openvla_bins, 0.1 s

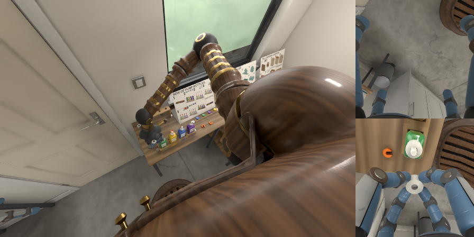R -160 153 799, 0 57 82, -10 81 -57, 27, tips 0 -24 179, 23 0 179, 0 23 179, -24 0 178. L -611 385 392, 0 57 82, 82 -47 33, 195, tips 0 110 179, 110 0 179, 0 -110 179, -110 0 179. Base. Head -35 55. Camera 1737, 0 -57 -82

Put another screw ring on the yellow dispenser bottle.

134 122 127 128 109 101 16 128 128 128 128 128 128 128 128 128 128 128 128 128 128 128 128 128 128 255 128 128 128 128 128 128 128 128 128 128 128 128 128 128 128 128 128
